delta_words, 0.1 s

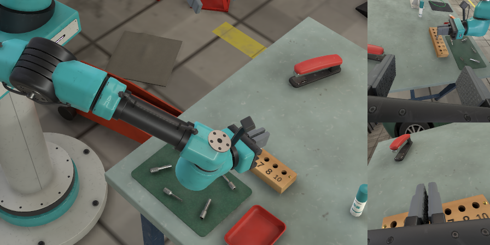R 171 1106 851, 77 25 59, 62 -1 -79, 5. L 74 960 1162, 45 33 -83, -87 -3 -48, 94. Camera 1190, 0 78 63, 100 0 0

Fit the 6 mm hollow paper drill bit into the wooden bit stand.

R down 3 close 4
